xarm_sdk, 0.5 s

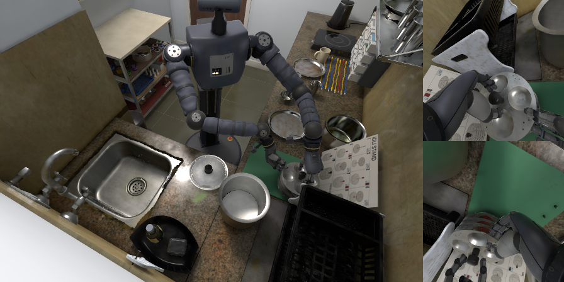R 627 180 117, 80 56 -20, -17 -12 -98, 14, tips 15 32 124, 21 61 125, 4 60 125, -13 62 122, -28 64 109. L 695 230 152, 0 0 -100, -99 13 0, 44, tips 15 -17 124, 23 -76 126, 7 -76 125, -10 -40 64, -21 -39 57. Base. Camera 1012 -303 1028, -56 16 -81, 26 96 1
right.set_servo_cartesian([627.4, 180.1, 116.5, -101.8, 0.1, -55.1])
right.set_gripper_position(121)
right.move_thumb(14.8, 32.0, 124.1)
right.move_index(20.7, 61.1, 125.0)
right.move_middle(3.9, 60.1, 124.7)
right.move_ring(-12.8, 61.6, 121.5)
right.move_little(-27.8, 64.2, 108.8)
left.set_servo_cartesian([695.3, 229.9, 152.4, 179.8, 0.1, -97.4])
left.set_gripper_position(387)
left.move_thumb(14.6, -17.2, 124.2)
left.move_index(22.8, -76.0, 125.8)
left.move_middle(6.6, -75.8, 125.2)
left.move_ring(-9.7, -40.3, 63.6)
left.move_little(-21.2, -39.2, 57.0)
base.move(0.0, 0.0, 0.0)

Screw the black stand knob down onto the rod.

right.set_servo_cartesian([628.0, 180.0, 115.8, -101.8, 0.1, -55.2])
right.set_gripper_position(131)
right.move_thumb(15.3, 31.7, 123.8)
right.move_index(20.6, 61.3, 125.0)
right.move_middle(3.8, 63.1, 125.6)
right.move_ring(-12.8, 61.5, 121.5)
right.move_little(-27.9, 64.1, 108.8)
left.set_servo_cartesian([696.7, 228.9, 152.6, 179.9, 0.1, -42.5])
left.move_thumb(14.7, -17.7, 124.2)
left.move_index(23.8, -76.0, 124.8)
left.move_middle(6.7, -75.8, 125.2)
left.move_ring(-9.7, -40.3, 65.6)
left.move_little(-21.2, -39.2, 58.9)
base.move(-0.1, 0.0, 0.0)
